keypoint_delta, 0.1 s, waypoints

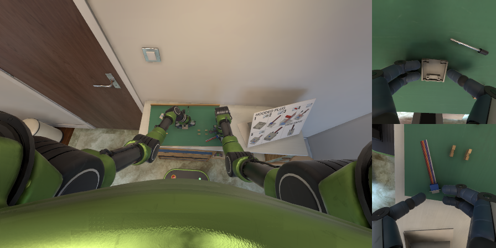R 229 972 323, -1 100 1, -27 -1 96, 28, tips 0 -23 129, 12 22 131, -12 22 131. L -7 1007 406, 1 100 0, 100 -1 -1, 47, tips 0 32 129, 12 -32 131, -12 -32 131. Camera 1017, 0 92 39, 100 0 0

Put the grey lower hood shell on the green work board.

R499500500500500504502500496t500500500i500500500m500500500 L500489500504499500495499500t500501501i500499500m500499500
